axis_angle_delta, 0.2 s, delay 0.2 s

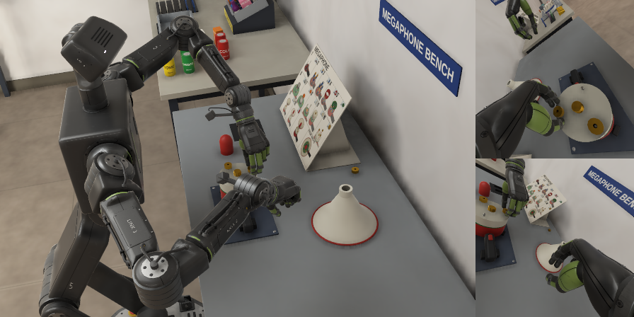R 447 -223 203, 15 15 -98, 70 68 21, 19, tips 15 30 124, 24 64 125, 6 64 125, -10 40 66, -21 39 59. L 421 72 124, -1 0 -100, -24 97 0, 30, tips 16 -24 124, 23 -70 125, 7 -70 125, -10 -40 66, -21 -39 59. Base. Camera 226 -1281 1163, 9 80 -59, 98 -17 -8

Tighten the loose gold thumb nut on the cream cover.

right position: 0.0 -0.1 0.0; gripper: 2.0; thumb: 0.0 0.0 0.0; middle: 0.0 0.0 0.0; ring: 0.0 0.0 0.0; little: 0.1 0.0 -0.1
left position: -0.2 -0.1 -0.1; rotation: 0.00 0.02 1.00 19.5; gripper: 3.0; thumb: 0.0 0.0 0.0; index: 0.0 0.0 0.0; middle: 0.0 0.0 0.0; ring: 0.0 0.0 0.0; little: 0.0 0.0 0.0
base: 0.0 0.0 0.0
